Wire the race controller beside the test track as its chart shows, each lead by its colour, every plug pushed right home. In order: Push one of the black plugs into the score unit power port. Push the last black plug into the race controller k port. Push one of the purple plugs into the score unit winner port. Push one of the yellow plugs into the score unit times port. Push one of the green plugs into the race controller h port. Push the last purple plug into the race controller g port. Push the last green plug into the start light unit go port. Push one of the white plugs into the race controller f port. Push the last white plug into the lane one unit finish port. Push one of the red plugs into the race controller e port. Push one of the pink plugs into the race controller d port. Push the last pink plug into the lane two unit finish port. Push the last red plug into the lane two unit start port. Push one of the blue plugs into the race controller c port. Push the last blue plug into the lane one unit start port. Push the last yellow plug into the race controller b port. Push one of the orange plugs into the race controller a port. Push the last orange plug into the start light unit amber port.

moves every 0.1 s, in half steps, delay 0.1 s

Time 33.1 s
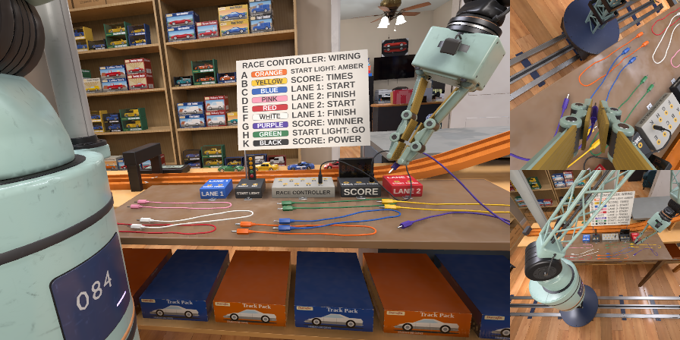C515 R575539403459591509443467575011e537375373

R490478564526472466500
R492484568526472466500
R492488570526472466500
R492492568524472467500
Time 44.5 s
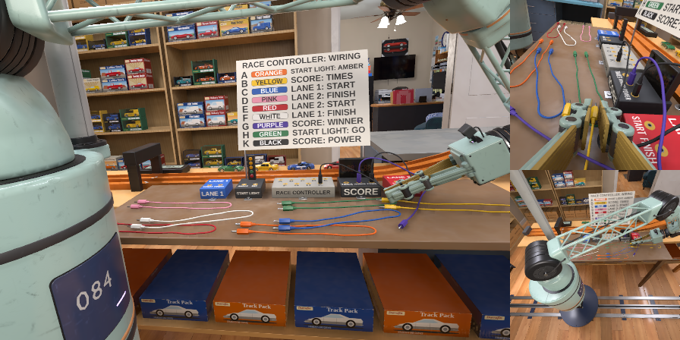C515 R587573430415547525528500596011e571458383

hold
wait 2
R496500502498502496500
R493496503496504491500
R483490506492506482500
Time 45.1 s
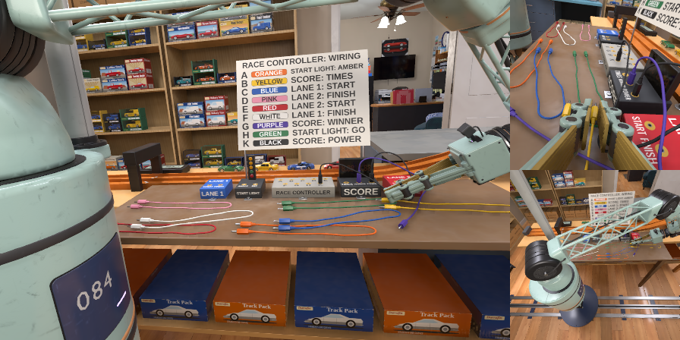C515 R586573430416548525529501596011e571456383

R477482506486506474500
R473476508482504466500
R471474509481502464500
R469474510481500463500
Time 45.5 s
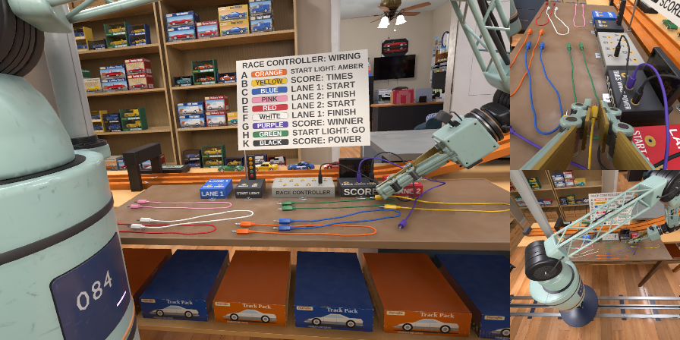C515 R581570431428565525535503594011e566433385

R467472511482498462500
R464470512482496462500
R464468512482494460500
R464466512481492458500
